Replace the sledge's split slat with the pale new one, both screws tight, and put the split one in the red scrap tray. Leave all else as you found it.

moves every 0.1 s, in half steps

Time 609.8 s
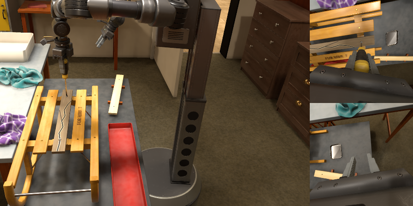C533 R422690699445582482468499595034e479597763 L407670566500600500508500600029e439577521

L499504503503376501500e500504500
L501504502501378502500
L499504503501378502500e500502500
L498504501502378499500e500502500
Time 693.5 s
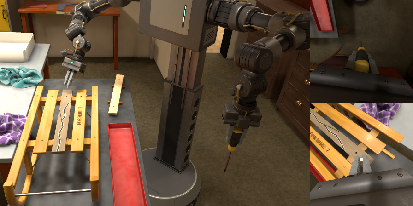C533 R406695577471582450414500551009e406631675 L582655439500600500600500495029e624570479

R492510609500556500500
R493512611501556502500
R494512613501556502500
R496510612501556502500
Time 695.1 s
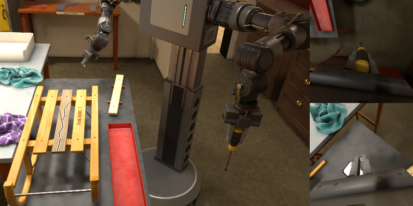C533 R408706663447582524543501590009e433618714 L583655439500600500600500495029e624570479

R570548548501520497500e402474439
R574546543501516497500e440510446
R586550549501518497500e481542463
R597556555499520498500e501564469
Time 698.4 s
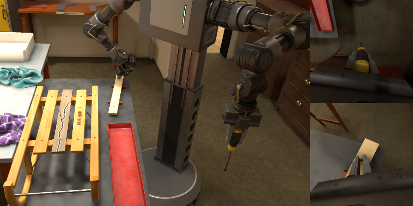C533 R457746704463582544577500564009e421651673 L582655439500600500600500495029e624570479

R500508500
R502506499
hold
R500502500
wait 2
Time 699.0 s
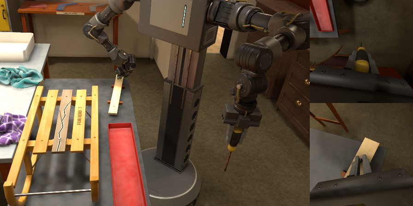C533 R457748703463582544577500564009e422652673 L582655439500600500600500495029e624570479

R500500500500500500515
hold
hold
hold
hold
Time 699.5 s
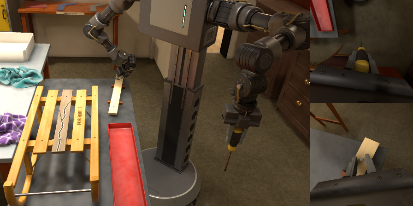C533 R457748703463582544577500564024e422652673 L582655439500600500600500495029e624570479

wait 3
R500492500
R500484500
R497472497499500498500
R490462492499498498510
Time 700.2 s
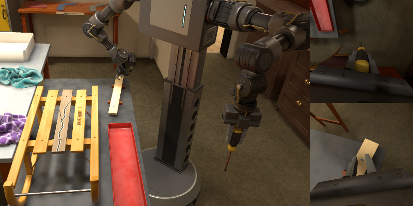C533 R457744703463582544577500564024e420650674 L582655439500600500600500495029e624570479

R477450478497498497500
R461446463494496496500
R444446444493494494500
R432448432492494493500e456428509
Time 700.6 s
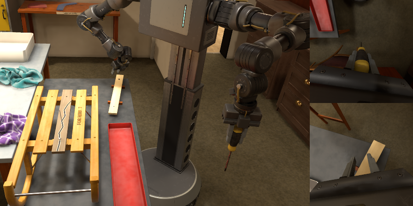C533 R449734696465585540575500566034e412639676 L582655439500600500600500495029e624570479

R427450425492494493500e457426513
R423448423492492493500e460430509
R423448421491492491500
R423450423491492491500
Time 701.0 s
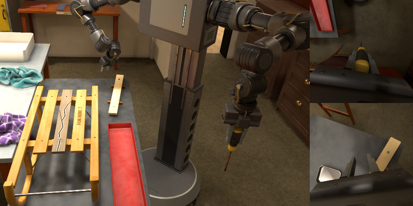C533 R434723680469589533572499570034e403624678 L582655439500600500600500495029e624570479

R423448421492492493500
R423450423490492493500
R423448423490492493500
R426450424492492493500
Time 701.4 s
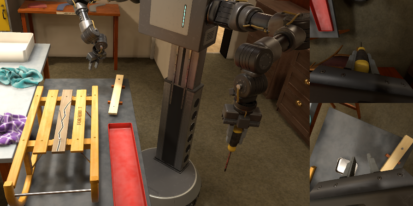C533 R419712663472592526567500574034e399610679 L582655439500600500600500495029e624570479

R436454417492488493500
R445460408494482496500
R466470399496474500500
R483480389495468502500e476526417
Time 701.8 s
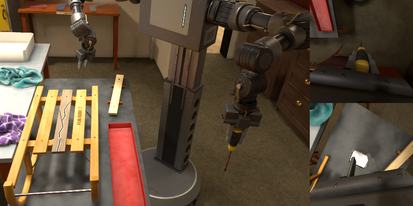C533 R408704645473594518557501582034e396607674 L582655439500600500600500495029e624570479

R497488381495462504500e468520381
R502490374497458508500e463506350
R506490377498458510500e472496341
R506488377497458508500e486482346
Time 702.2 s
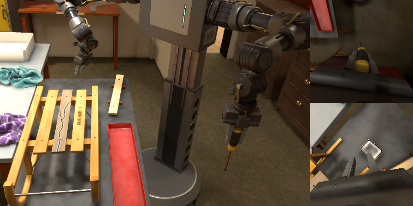C533 R408701619465593507532505595034e390609647 L582655439500600500600500495029e624570479

R506490377499458507500e495474353
R507490385499460507500e502468368
R506492425500474504500e504478417
Re500490471
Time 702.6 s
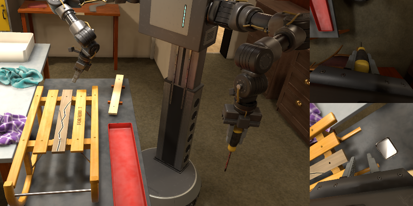C533 R410699597460592496506507600034e390604621 L583655439500600500600500495029e624570479

hold
hold
hold
hold
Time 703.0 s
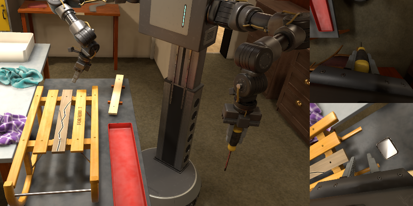C533 R410699598461592496506507600034e390603621 L582655439500600500600500495029e624570479

R505496447499482503500e506484455
R507492398498466505500e515480425
R508490371497456508500e521484420
R511490374497458508500e517494440
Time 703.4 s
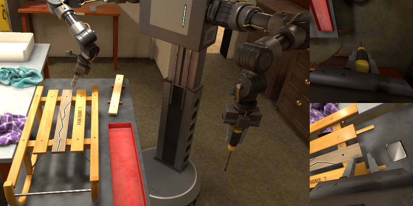C533 R411698581459591487486507599034e392601609 L582655439500600500600500495029e624570479

R511488374496456506500
R511488379496456506500
R508490378496456506500
R510490377496458506500
